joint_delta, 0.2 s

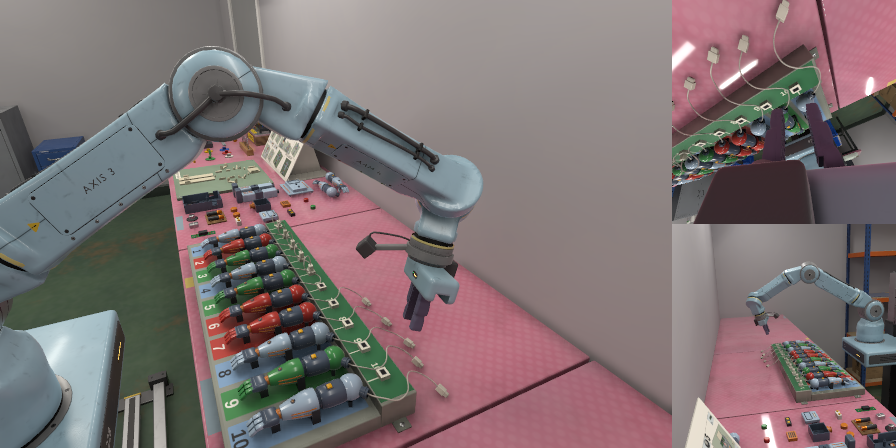R joints 0 53 -15 71 -23 89 -21, 630 -103 108, -32 -10 -94, -26 -95 19, 23. Torso joints 512. Base. Camera 352 -501 492, 34 84 -44, 92 -39 -3

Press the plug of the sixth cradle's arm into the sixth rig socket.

R455499481526529442607500
